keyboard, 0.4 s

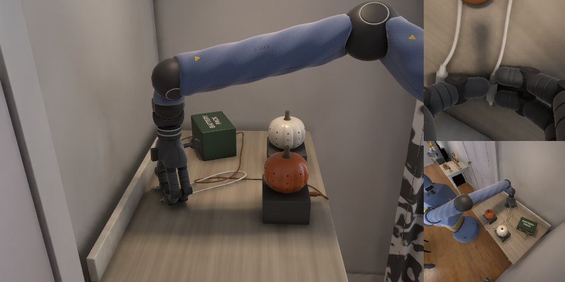R -131 581 906, -5 100 -2, 50 0 -86, 5, tips 0 -17 158, 15 10 159, -15 11 160. Base. Camera 586, -2 42 91, 100 4 0

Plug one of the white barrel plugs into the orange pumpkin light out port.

> r5 x5
